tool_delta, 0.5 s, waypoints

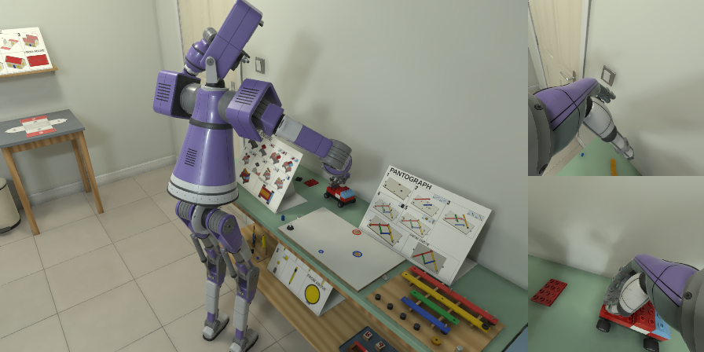R 336 920 1581, -20 92 32, 84 0 54, 26, tips 15 23 125, 24 63 125, 7 64 124, -10 43 56. L -87 399 1924, 76 65 -2, 3 -6 -100, 96, tips 15 12 123, 21 -106 124, 4 -106 125, -13 -107 122. Base. Camera 981, 0 48 87, 100 1 0

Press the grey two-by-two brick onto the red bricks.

R498502502500500500485t500521495i499492498m500492497r500499501 L500500500 B500500500
